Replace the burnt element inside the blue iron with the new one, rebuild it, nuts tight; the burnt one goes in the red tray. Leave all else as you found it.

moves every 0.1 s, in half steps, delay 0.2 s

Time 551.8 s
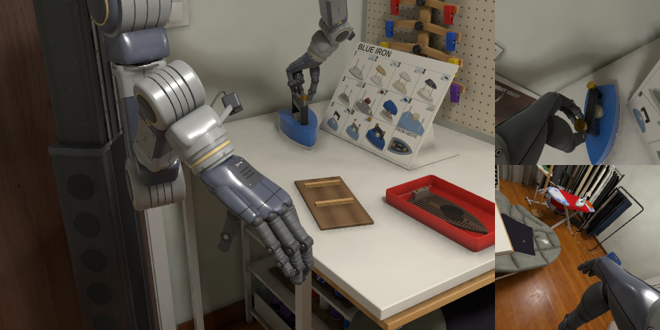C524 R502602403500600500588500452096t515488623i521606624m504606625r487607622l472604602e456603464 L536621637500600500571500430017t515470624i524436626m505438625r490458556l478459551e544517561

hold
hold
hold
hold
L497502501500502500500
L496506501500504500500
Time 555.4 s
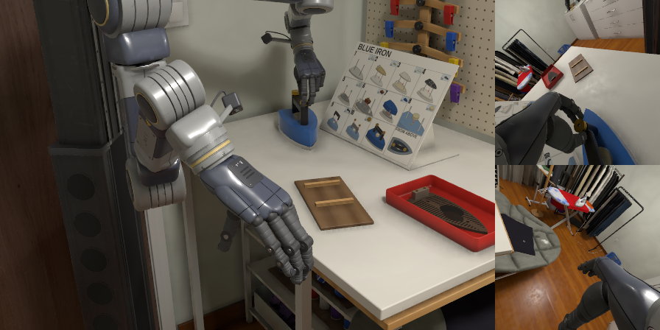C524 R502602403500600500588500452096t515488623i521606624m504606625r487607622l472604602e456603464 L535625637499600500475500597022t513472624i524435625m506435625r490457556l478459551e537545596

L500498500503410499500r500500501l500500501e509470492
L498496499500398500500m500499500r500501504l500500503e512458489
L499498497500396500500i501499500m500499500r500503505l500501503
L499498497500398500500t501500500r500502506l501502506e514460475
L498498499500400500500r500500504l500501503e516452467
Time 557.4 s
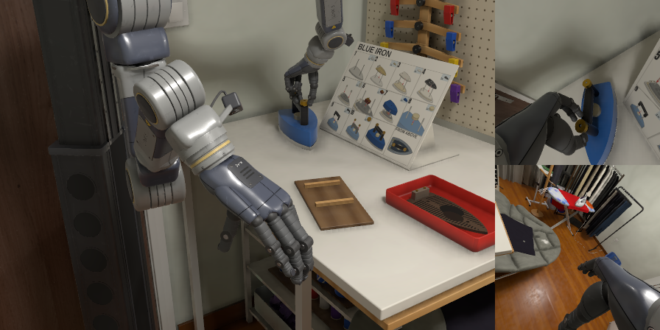C524 R502602403500600500588500452096t515488623i521606624m504606625r487607622l472604602e456603464 L535624637501600500569500427030t515476624i524430625m506431625r490460566l479461560e544513567

hold
Lt500496500i500504500m500504500
L499500502500502500500t500495500i500505500m500505500e501506496
L500500500500504500500t500495500i500505500e502510488
L500500500t500501500i500505500m500505500e502510488
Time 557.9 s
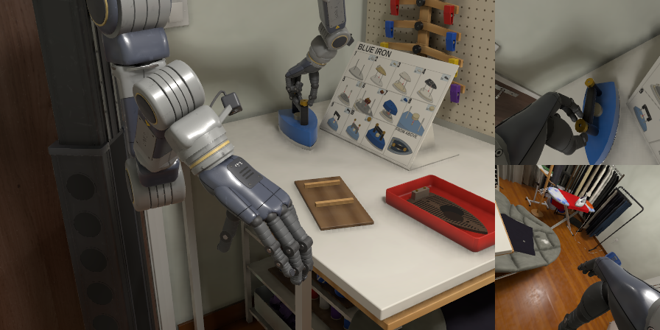C524 R501602403500600500588500452096t515488623i521606624m504606625r487607622l472604602e456603464 L535624637500600500571500430026t515474624i524432625m506433625r490460566l479461560e544515567

L497500501500504500500t500501500i500505500m501500500e501508490
L497500501500506500500i500503500e501510490
L498500499500510500500t501490498i499502499m500503499r500500499l500500499e500508485
L498500499500522500500t502482495i498505498m499507497r500500497l500500497e499500483
L498500499501556498500t501486496i499504498m499506498l501500497
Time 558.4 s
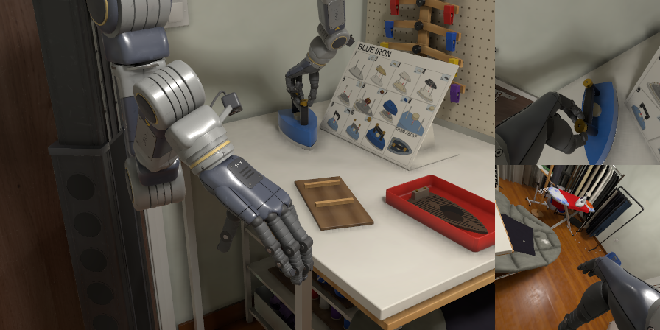C524 R501602403500600500588500452096t515488623i521606624m504606625r487607622l472604602e456603464 L535624637500600500567500426022t515474625i524437626m507435625r490460566l479461560e545517564

L497498501500588500500t500486496i499506498m500506498r500500497
L497498503500602500500t500485496i499507498m500507498r500500497l501499497
L497498503500604500500t500483495i499508498m500508497
L499498504501604498500t500480493i499509497m500508496r500500497e501504551
L499498504501606498500t500479493m500509496r500500497l500500498e508546530
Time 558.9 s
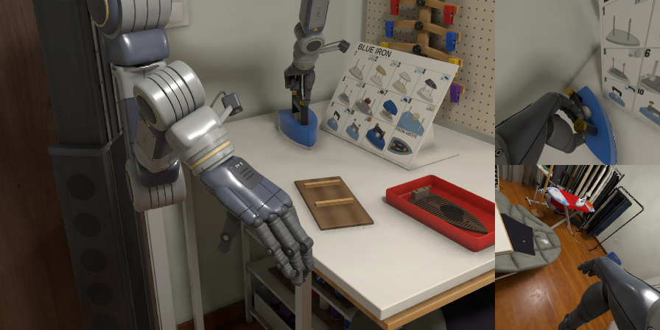C524 R502602402500600500588500452096t515488623i521606624m504606625r487607622l472604602e456603463 L535625637499600500504500400019t516471624i523438625m506437625r490460562l479461556e544513564

L497498501500606500500m500508497l500500498
L498498499498604499500r500499497l500500498e502560549
L497498501498604499500e495558563
L497498501499606497500m499509496l500499499e488560565
Re503500499 L499498502499606497500e485556560
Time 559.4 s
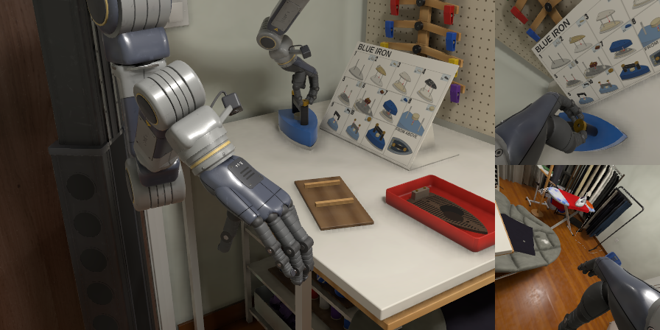C524 R502602403500600500588500452096t515488623i521606624m504606625r487607622l472604602e456603464 L535625637499600500418499443018t515470624i524438625m507437625r491459558l479460553e545523576

L499498502501604498500r499499499l500499499e481552553
L499498502500604500500
L499498502500606500500e482542536
L499498502500606500500r500499499l500499499
L499498502500606500500e484538518
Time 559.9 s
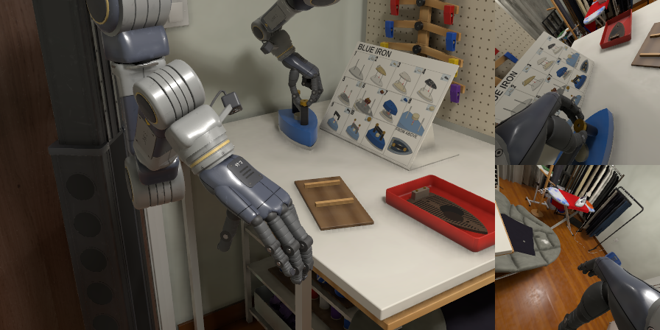C524 R502602403500600500588500452096t515488623i521606624m504606625r487607622l472604602e456602464 L535625637499600500408499539018t515470624i524438625m506437625r490458557l479459551e541539590

L500498500500606500500
L500498500498596499500e489526507
L500498500498560499500
hold
Lt499483495i499507498m500508497r500499500
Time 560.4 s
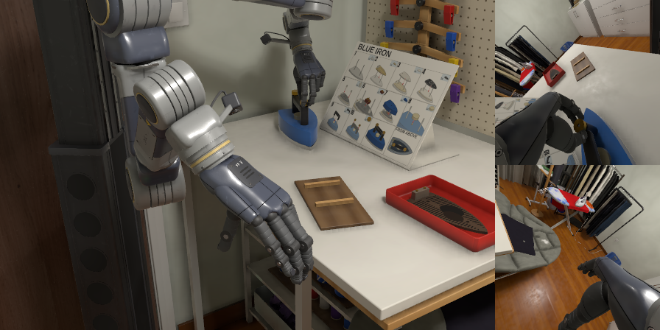C524 R502602403500600500588500452096t515488623i521606624m504606625r487607622l472604602e456603464 L535625637499600500478500597018t516470624i524438625m506437625r490458556l478458551e537548595

Lt499485495i499506498m500507497
Lt499490497i499504499m500505498
Lt500496499i500501499m500502499r500501500
L499496497503496499500t500501500i500499500m500499500r500501500
L499496497503492499500t500502500i500498500m500498500
L498498499500490500500t500503500i500497500m500497500
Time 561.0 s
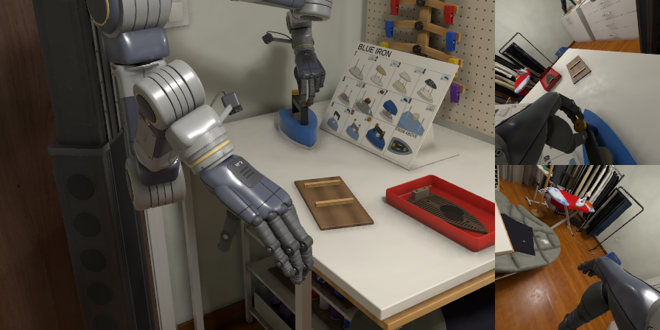C524 R502602403500600500588500452096t515488623i521606624m504606625r487607622l472604602e456603464 L535625637500600500480500598019t515471624i524437625m506436625r490457556l478458551e537549595

L498498499500480500500t500503500i500496500m500496500
L498498499500464500500m500497500
L498498499500436500500i500497500m500498500r500501502l500501501e506480500
L496498499500412500500r500502506l501502505
L497498497500400500500m500499500l500502504e515462486
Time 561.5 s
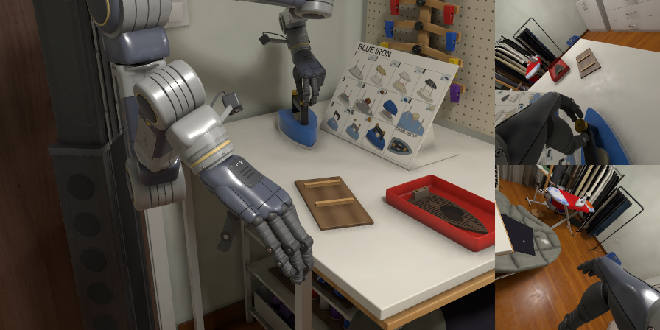C524 R502602403500600500588500452096t515488623i521606624m504606625r487607622l472604602e456603464 L536624637500600500457500590028t515475624i524433625m506432625r490458556l478458551e537547595

L499498497500398500500l501502506
L499498497500398500500r500500502e518458468
L498498499500398500500r500500502l500500504
L498498499501400498500r500500502l500500502e518450455
L498498499502400501500r500500502
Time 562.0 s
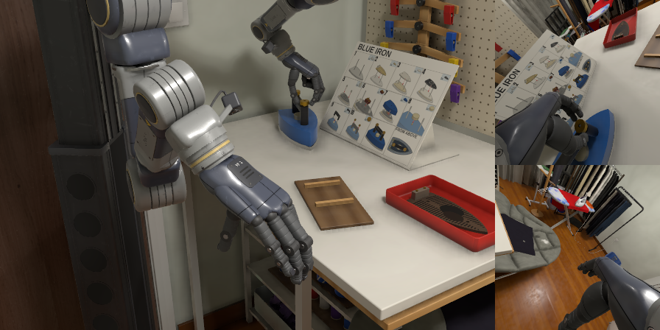C524 R502602403500600500588500452096t515488623i521606624m504606625r487607622l472604602e457603463 L536624637499600500401500516029t515475624i524431625m506431625r490460562l479461557e541538590

L496498499499398502500r500500502e516466421
L497500497500398500500r500500502l500500501e515482404
L498500499502400501500
L500498500502400501500
L500498500502398501500
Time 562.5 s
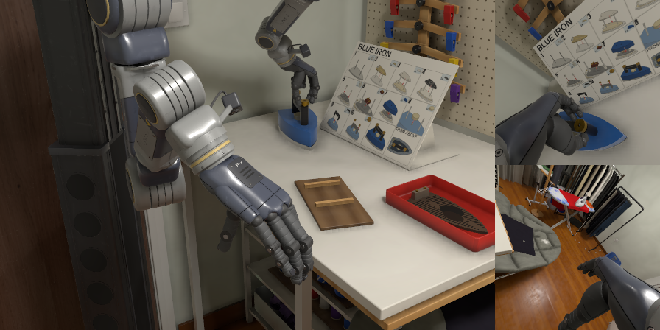C524 R502602403500600500588500452096t515488623i521606624m504606625r487607622l472604602e456603464 L535625637500600499432499427029t515476624i524431625m506431625r490460565l478461559e545528572

L501498503502398501500
L503498503500398500500
L503498503499398502500e494466525
L501498504499398502500e500500521
L501500503499406502500e505526510
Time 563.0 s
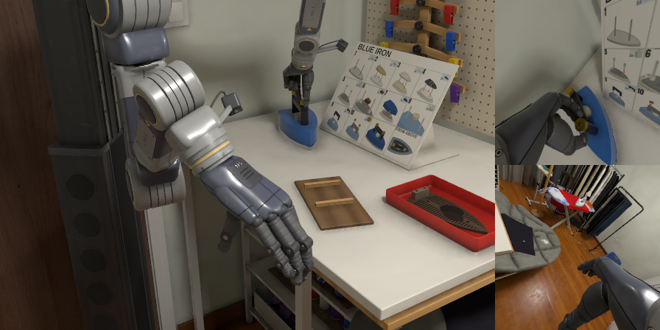C524 R502602402500600500588500452096t515488623i521606624m504606625r487607622l472604602e456603464 L535624637501600500524500403029t515476624i524431625m506431625r490460566l478461560e544512565

L502498501499444502500
L500498500500482500500
hold
L497498501
Lt500496500i499503500m500504500e501508496
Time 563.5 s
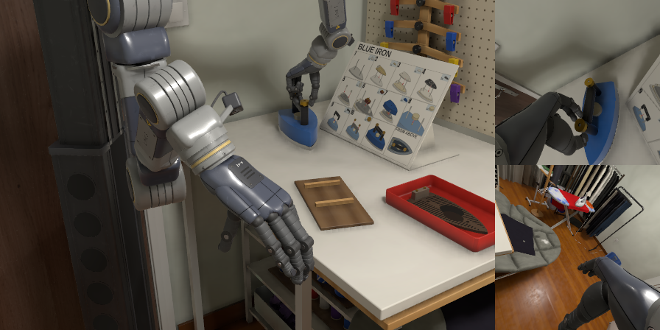C524 R502602403500600500588500452096t515488623i521606624m504606625r487607622l472604602e456603464 L535624637500600500571500430029t515476624i524431625m506431625r490460566l478461560e544514567

Lm500505500
L499500502500502500500t500496500i500504500e501506490
L499500502500504500500t500496500i500504500m500505500e502510488
L497500501500504500500t500501500m500505500e501508490
L497500501500504500500i500504500m501500500e501508490
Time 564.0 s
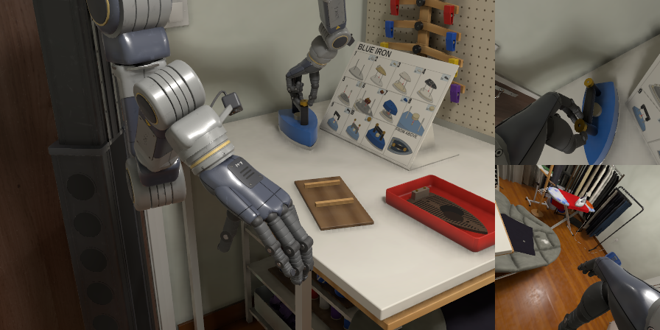C524 R502602403500600500588500452096t515488623i521606624m504606625r487607622l472604602e456603464 L535624637500600500570500429022t515472624i524435625m506435625r490460566l478461560e544515566

L498500499500506500500t500495499i500501500m500502499e501508490
L498500499500510500500t501485496i499503499m500504498r500500498l501500498e500506485
L498500499500522500500t502478493i498507497m499509496r500500497e500504487
L497500501500554500500t502478493i498509497m499509496l501499497
L497500503500588500500i499510497m500509496r500500497l501500497
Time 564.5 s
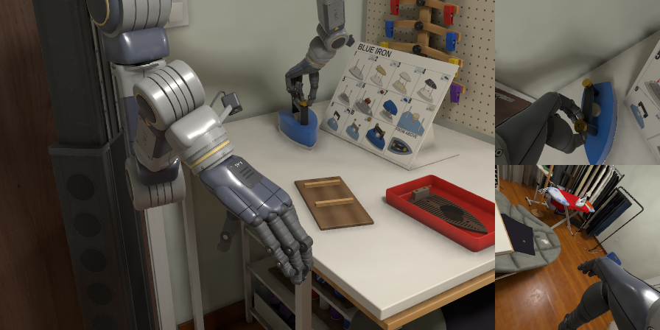C524 R502602403500600500588500452096t515488623i521606624m504606625r487607622l472604602e456603464 L535625637500600500565500424019t515471624i524436625m506437625r490460565l479461559e545517563

L497498503500602500500r500500497
L499498504500604500500m500508497l500500498
L500498506501606498500r500500497l500500498e500504552
L501498504501606498500e506542533
L500500500498606499500r500500497l500499498
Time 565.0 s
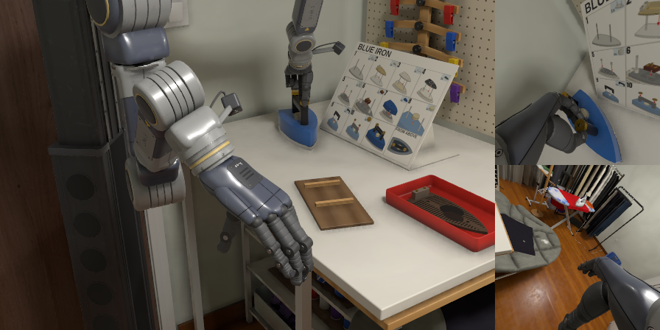C524 R501602402500600500588500452096t515488623i521606624m504606625r487607622l472604602e456603464 L535625637499600500484500401018t516471624i524437625m506438624r491460561l479461555e544512567

L498500499498606499500
L498500499499604497500e496564560
L498498499499604497500t500479493r499499499l500499498e489558562
L498498499498606499500e484556560
L498500499500606500500e482552551
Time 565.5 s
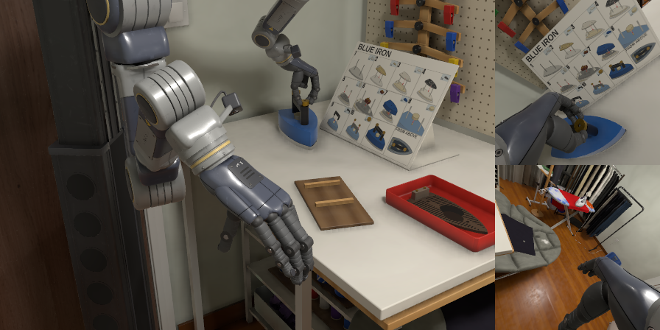C524 R502602403500600500588500452096t515488623i521606624m504606625r487607622l472604602e456603464 L535625638499600500408500461018t516470624i524437625m506438625r491460558l479460553e544527580

L499500497501604498500r500499499l500499499
L499498497499604497500e483540535
L498498499498604499500
L498498499500604500500r500498499e485538516
L499498497500604500500
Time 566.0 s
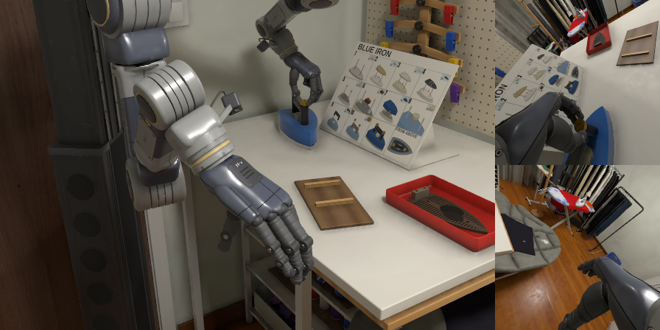C524 R502602403500600500588500452096t515488623i521606624m504606625r487607622l472604602e456603464 L535625638500600500418500558018t515470624i524437625m506438625r490458556l478458551e540540592

L497498497500596500500e491528501
L497498497500558500500
L497498497500518500500
hold
hold
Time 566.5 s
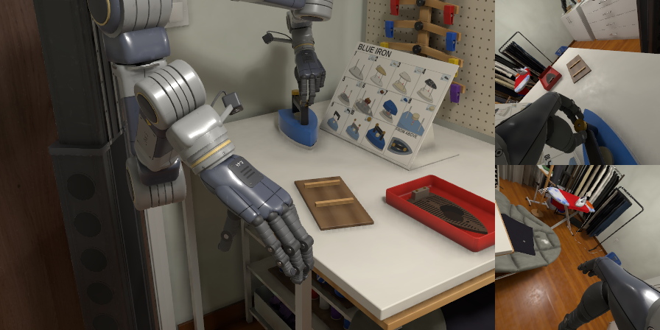C524 R502602403500600500588500452096t515488623i521606624m504606625r487607622l472604602e456603464 L535625638499600500481500598018t515470624i524437625m506438625r490457556l478458551e537549595

Lt501490497i499505498m500504498
L499498497500494500500t501500500i500499500m500501500
L499498497500490500500t500501500i500498500m500499500
L498496499501488498500t500502500i500497500m500497500
L498498499501478498500t500503500i500496500m500496500
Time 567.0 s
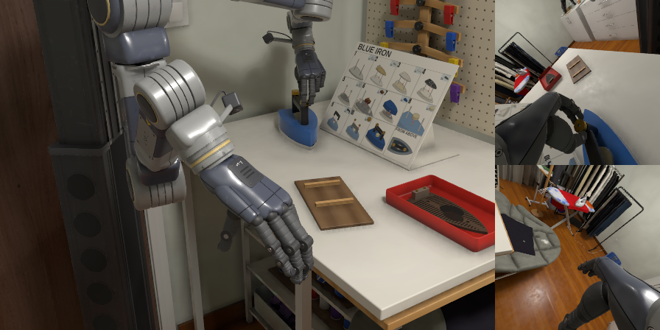C524 R502602403500600500588500452096t515488623i521606624m504606625r487607622l472604602e456603464 L535625638499600500480500598020t515472624i524436625m506437625r490457556l478458551e537549595

L498498499500462500500m500496500
L498498499500436500500e507476498
L499498497500410500500m500498500r500502504l500501503
L499498497500400500500i500499500m500498500e515464484
L498498499502398501500r500502507l501502506
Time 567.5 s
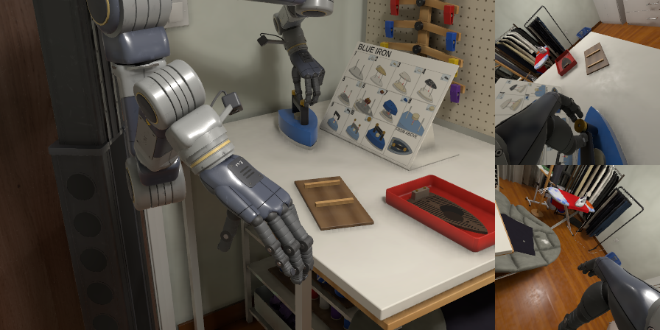C524 R502602403500600500588500452096t515488623i521606624m504606625r487607622l472604602e456603464 L535625638499600500443500582028t514475624i524432625m506432625r490457556l478458551e537546595

L498498499502398501500m501499500l500501503e518458470
L499498497501398498500l500500503
L499498497501398498500r500500502l500500502e517448457
L496498499500400500500r500500502
L496498499499400502500r500500502e516470421
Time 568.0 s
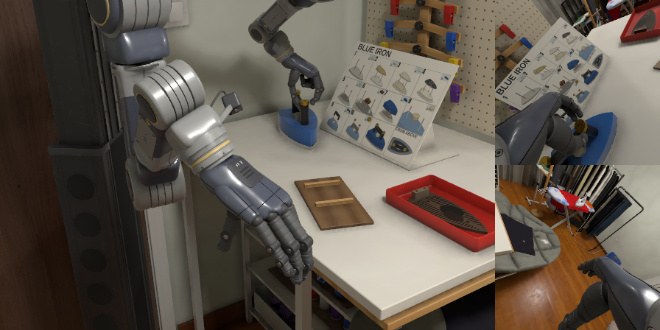C524 R502602403500600500588500452096t515488623i521606624m504606625r487607622l472604602e456603464 L535625638500600500400500497029t514475624i524431625m506431625r490459563l478460557e542536588

L498500499499398502500r500500502l500500501e516482400
L500498500502398501500
L500498500502398501500
L498498499502398501500
L499498502502400501500l501501501
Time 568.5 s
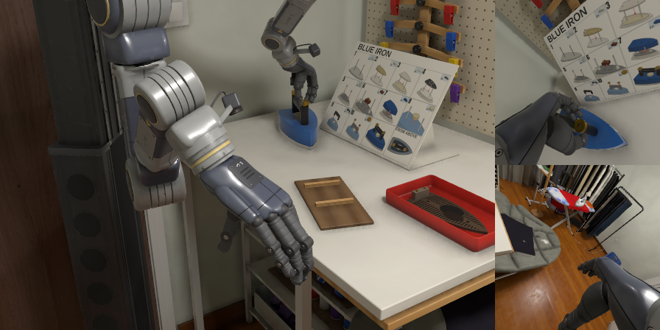C524 R502602402500600500588500452096t515488623i521606624m504606625r487607622l472604602e456603464 L535624637500600499447499415029t514475624i524431625m507431625r490459566l478460559e545525568

L501498503501400503500
L503498505499398502500e494466525
L503498505500398500500
L502500501500406500500e505526510
L500500500499442502500
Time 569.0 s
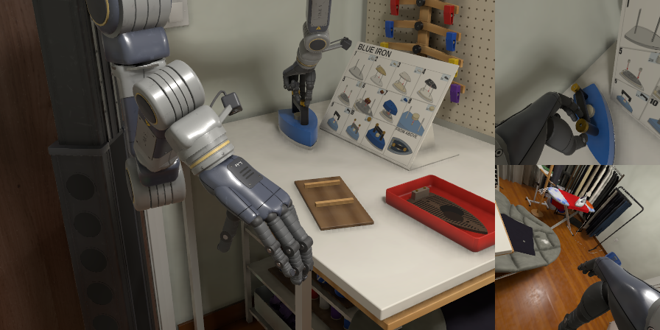C524 R502602403500600500588500452096t515488623i521606624m504606625r487607622l472604602e456603464 L535624637501600500542500409029t514475624i524431625m507431625r490459566l479461560e544511566

Le503514499
L497498501500498500500
hold
Lt501496500i500503500m500504500
L499498502500502500500t501495500i500504500m500505500
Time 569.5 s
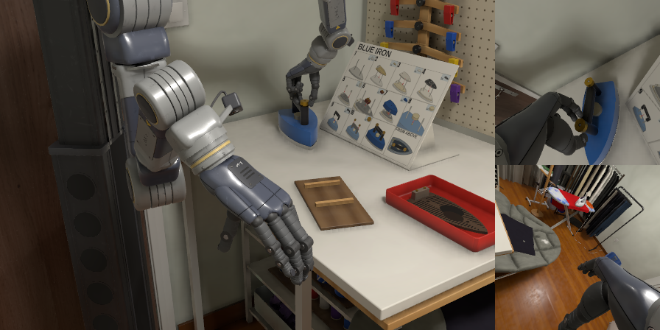C524 R502602403500600500588500452096t515488623i521606624m504606625r487607622l472604602e456603464 L535625637500600500571500430029t514475624i524431625m507431625r490459566l479461560e544515567

Le501508490
L497500501500502500500t500496500i500504500m500505500
L497500501500504500500t500501500i500504500m499500500
L497500501500504500500t500497499i500501500m500501499e501508490
L497500501500506500500t501488497i499503499m500505498r500500498l500500498e502512488
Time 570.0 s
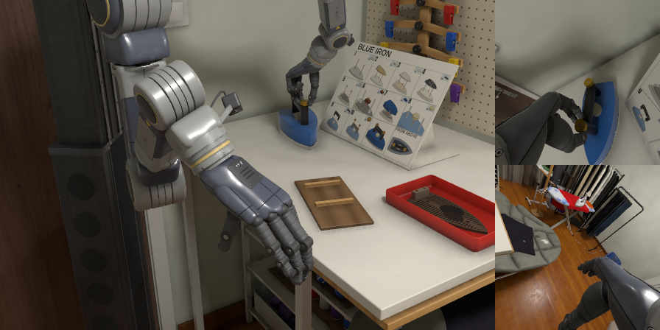C524 R502602403500600500588500452096t515488623i521606624m504606625r487607622l472604602e456603464 L535624637500600500570500429021t515472625i524435625m507436626r490459566l479461560e545516566

L500502500500512500500t502480494i499506498m500508497r500500497e501508484
L500500500500522500500t501485496i499505498m500506498l501500497
L497500501500554500500t501484495i499506498m500507497r500500497l501499497
L497500503501588498500t501484495i499507498m500508497r500500497
L496498505501602498500t501482494i499507498m500509497l500500498
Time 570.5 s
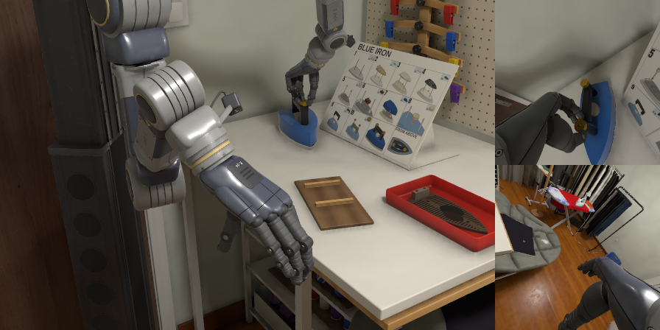C524 R502602402500600500588500452096t515488623i521606624m504606625r487607622l472604602e456603464 L536625637500600500558500418019t515470624i524436625m506436625r490459563l479461557e545517563

L498498506500604500500t501480494i499508498r500500497l500500498
L501498504502606501500t501479493l500500498e500506548
L501498504501606498500r500500497l500499498e506548529
L499500502499604497500r500499497l500499498
L498500499498604499500e501562551
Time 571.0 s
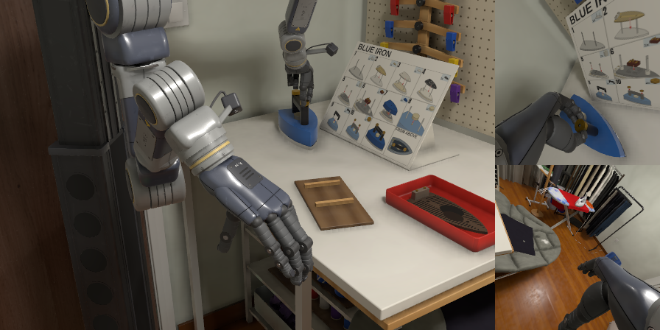C524 R501602402500600500588500452096t515488623i521606624m504606625r487607622l472604602e456603464 L535625638499600501464500407018t516470624i524437625m507437625r490460559l479460553e544513570

L498500499500606500500e495556563
L500500500501606498500i498509497m499510496r499499499l500499499
L498500499499604497500e483558560
L499500497498604499500e480548557
L499500497498604499500
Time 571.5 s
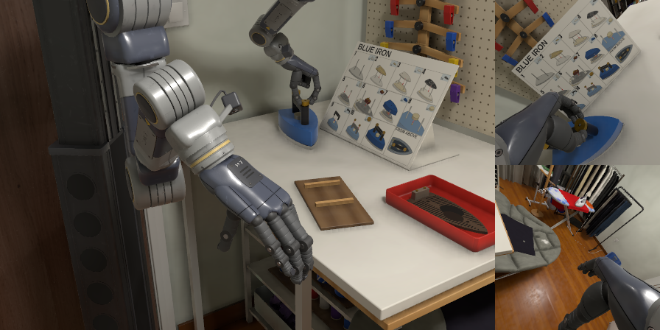C524 R501602403500600500588500452096t515488623i521606624m504606625r487607622l472604602e456602464 L536625638499600501402500480018t516469624i524436625m506437625r490458557l478459551e544530583

L499498497500604500500e484542533
L499498497500604500500
L499498497498604499500e484538518
L497498497500604500500
L497498497500596500500e491528501
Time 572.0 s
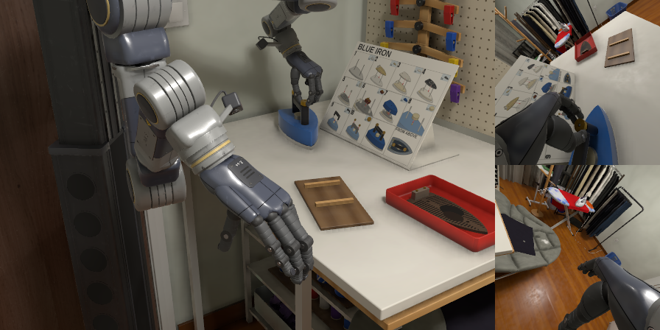C524 R502602403500600500588500452096t515488623i521606624m504606625r487607622l472604602e456603464 L536625638499600501431499573017t516469624i524436625m506437625r490458556l478458551e539542594

L497498497500560500500t500480493r500499499
hold
hold
L497498497500496500500t501485495i499506498m500507497
L497498497500494500500t501495499i500502500m500502499
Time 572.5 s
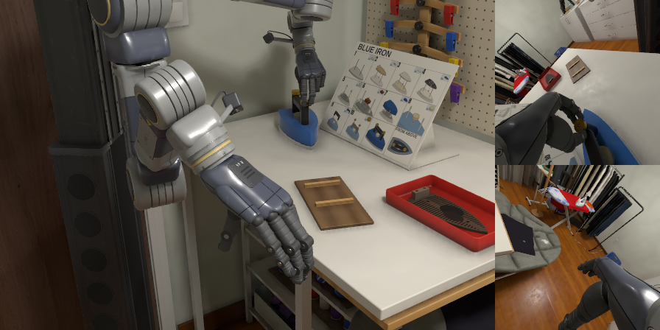C524 R502602403500600500588500452096t515488623i521606624m504606625r487607622l472604602e456603464 L536625638500600500482500598017t514469624i524437625m506437625r490457556l478458551e537549595

L497498497500490500500t501501500i500499500m500499500
L499498497501486498500t501502500i500497500m500498500
L498498499501476498500t501502500i500496500m500497500
L498496499500462500500t501502500i500496500m500496500
L498496499502434501500t501502500i500498500e509474499
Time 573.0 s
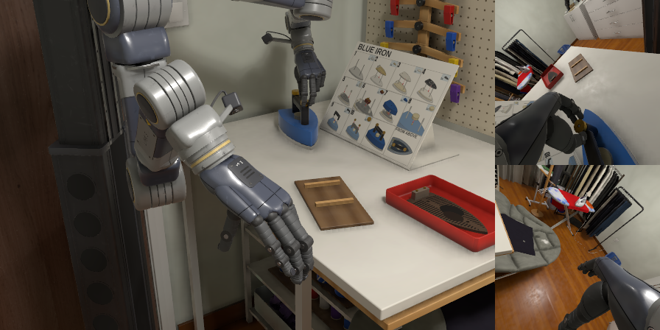C524 R502602403500600500588500452096t515488623i521606624m504606625r487607622l472604602e456603464 L536625638500600500475500597022t514473624i524435625m505435625r490457556l478458551e537548595

L501498498503410499500
L499498497501400498500t500502500i500499500r500501502l500501501e515462486
L498498499500398500500m501499500r500502506l501502505
L498498499500398500500t500501500r500501504l500501504e518458468
L499498497500398500500r500499505l500501503
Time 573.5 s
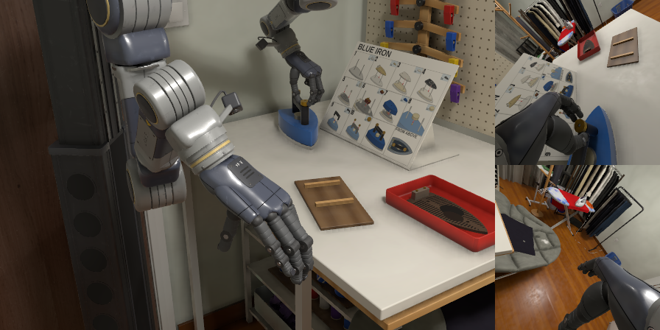C524 R502602403500600500588500452096t515488623i521606624m504606625r487607622l472604602e456603463 L536625638500600500416500554028t515475624i524432625m505431625r490458557l478459551e539542594

L498498499500398500500r500501504l501502503e519450453
L498498499500398500500i500499500r500501505l501502503
L499500497500398500500e515466423
L498500499502400501500l500500502e510458428
Re501500498 L498498499502400501500r500500501e504440439
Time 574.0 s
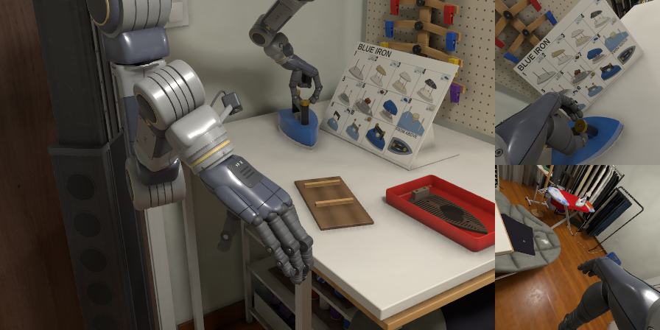C524 R502602403500600500588500452096t515488623i521606624m504606625r487607622l472604602e456603464 L536625638500600499409500458029t515475624i524431625m506431625r490460565l479462558e544530583

L498496499502398501500l500499501
L499498502500398500500
L501500503500398500500
L502498501501398503500
L502498501499400502500
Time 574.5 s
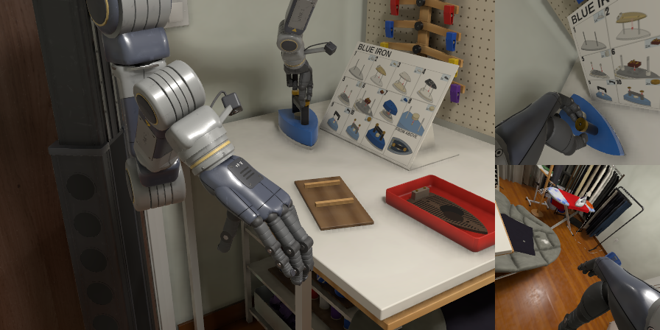C524 R502602402500600500588500452096t515488623i521606624m504606625r487607622l472604602e456603464 L535625638501600499484499401030t515475624i524431625m506431625r490460566l478461559e545516567

L503498503500400500500e502510507
L503498505501406503500e508540496
L502500501499442502500e506536494
hold
hold
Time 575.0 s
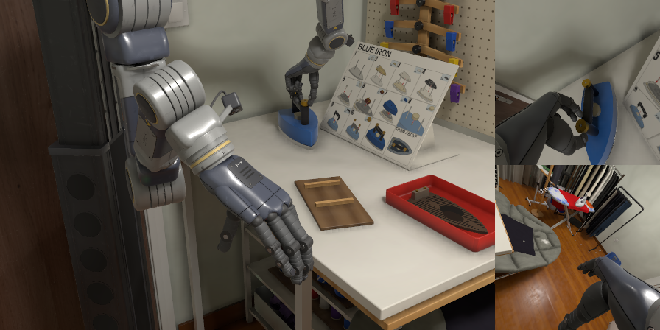C524 R502602403500600500588500452096t515488623i521606624m504606625r487607622l472604602e456603464 L536624638500600500569500427030t515475624i524431625m506431625r490460566l478461559e544515565

L497498501500500500500
hold
hold
L497500501500502500500t500496500i500503500m500504500
Lm500505500e501510490
L498500499500502500500t500496500i500503500
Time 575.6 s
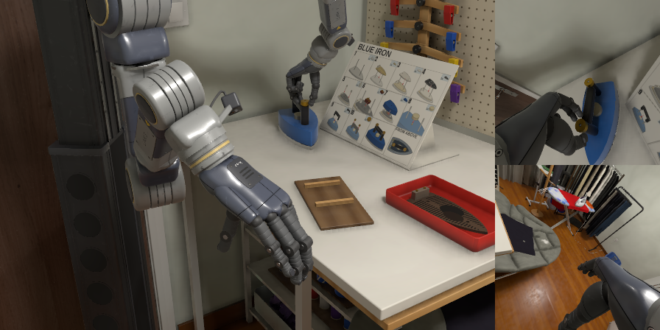C524 R501602403500600500588500452096t515488623i521606624m504606625r487607622l472604602e456603464 L536624638500600500571500430030t515475624i524431625m506431625r490460566l478461559e545517565

L498500499500504500500t500501500i500503500m500505500
L497500501500504500500i500503500m500505500e500506492
L499500502500506500500i500503501m499500500e500508485
L500500500500512500500i500503501m500499500e500508485
L500500500500522500500i500504500
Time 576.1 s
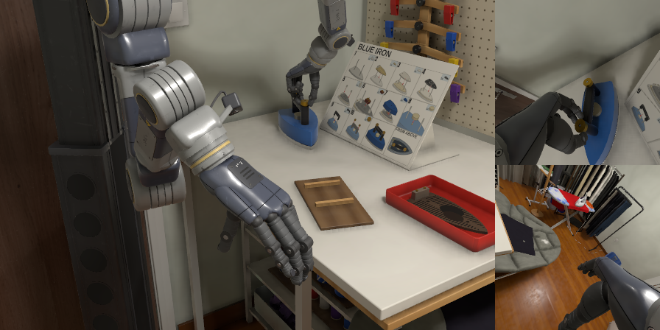C524 R502602403500600500588500452096t515488623i521606624m504606625r487607622l472604602e456603464 L535625638500600500569500428023t515474624i524435625m506437626r490460566l478461559e545519563

L500500500501554498500i500506500
L498500499501588498500t500499500i500502500m500501500
L496498501500602500500t501492498i499505498m500504498r500500499
L497498501500606500500t501484496i498508497m500508497r500500497l501500498
L499498502500606500500t502478494i498511496m499510496e496492566
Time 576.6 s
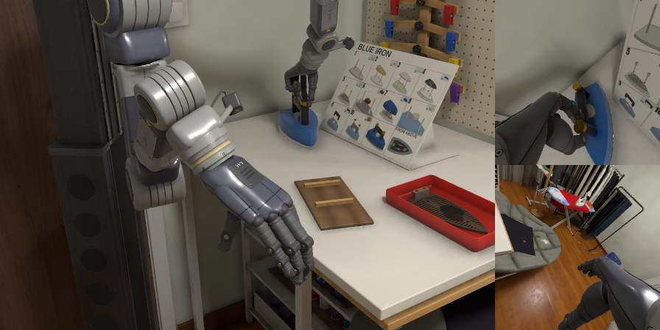C524 R502602403500600500588500452096t515488623i521606624m504606625r487607622l472604602e456603464 L536625638500600500534500406022t515475624i525438626m506436626r490460566l478461559e544516562

L499498502501606498500r500500497l501499497e505534537
L499498497498606499500t500478493r500500497
L497498497498606499500m500507497l501500498
L496500499499606497500r500500497l500500498
L496498501500606500500l500500498e491558556
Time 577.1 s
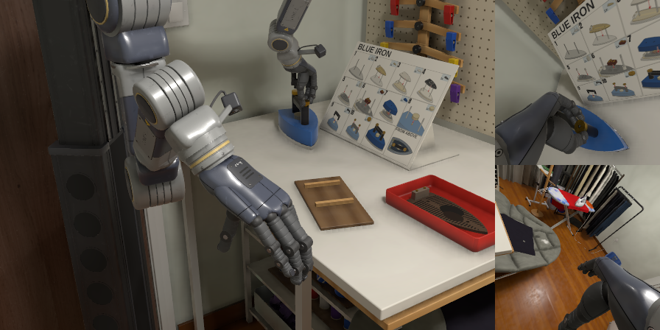C524 R502602402500600500588500452096t515488623i521606624m504606625r487607622l472604602e456602464 L536625638499600500439500421017t516472624i524440625m505439625r490460562l479460556e544518576

L497498501500606500500
L497498501498606499500t499480493m500509496r500499497l500499498e481552555
L497498501498606499500e482542545
L497498501500606500500
L497498501500606500500r500499498l500499498e483540526
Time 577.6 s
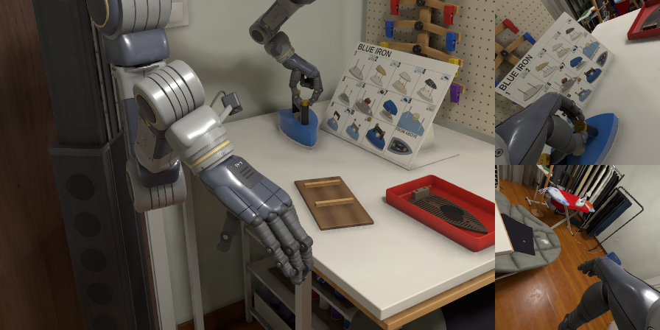C524 R502602403500600500588500452096t515488623i521606624m504606625r487607622l472604602e456603463 L536625638499600500401499510017t516471624i524440625m506438625r490460559l479460554e542534590

L497498501500606500500
L497498503501604498500e486532517
L497498501500598500500t498480494r499498499
L497498501500562500500
hold
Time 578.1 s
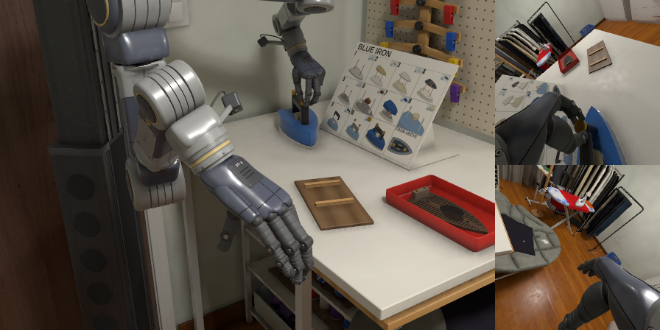C524 R502602403500600500588500452096t515488623i521606624m504606625r487607622l472604602e456603464 L536625638500600500455500589017t516471624i524440625m506438625r490458556l478458551e537545596

hold
L499498502502498501500t499485495i498508497m500508497
L499498502502496501500t500495499i499503499m500503499
L499498502500494500500t500501500i500499500m500499500
L499498502500490500500t500502500i500498500m500498500
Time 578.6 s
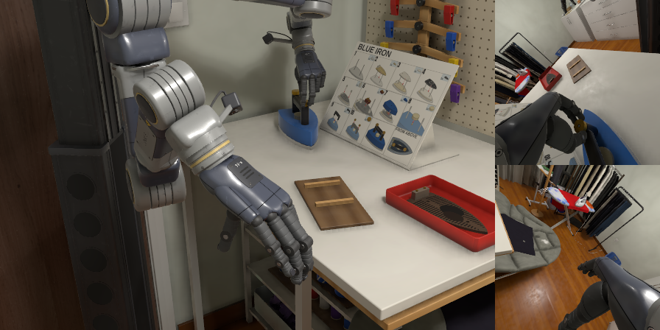C524 R502602403500600500588500452096t515488623i521606624m504606625r487607622l472604602e456603463 L536625638500600500481500598017t515471624i524439625m506437625r490457556l478458551e537547596

L499498502500478500500t500503500i500497500m500497500
L500498500501464498500t500504500i500496500m500497500e503482503
L498498499501436498500i499493500m500496500r500502504l500501504
L498498499500410500500i499494499m500497500l500501503
L497498497500400500500i499496499r500502507l501502506e513468485
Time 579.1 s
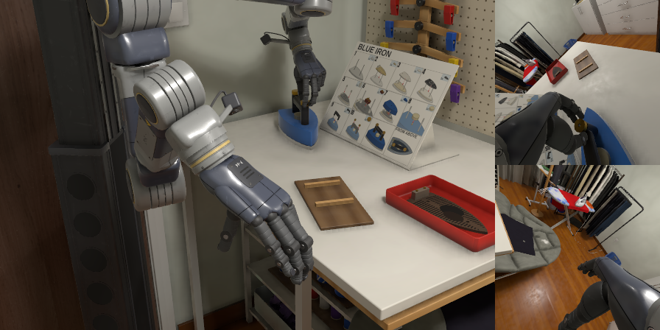C524 R502602403500600500588500452096t515488623i521606624m504606625r487607622l472604602e456603464 L536625638500600500464500593025t515474624i525435626m506433625r490457556l478458551e537545597

L499498497500398500500i499500500l500500503e518454476
L499498497500398500500i500501500r500500502l500500503
L496498499500398500500r500500502l500500502e518458462
L498498499500400500500r500500502e518452455
L498498499500400500500
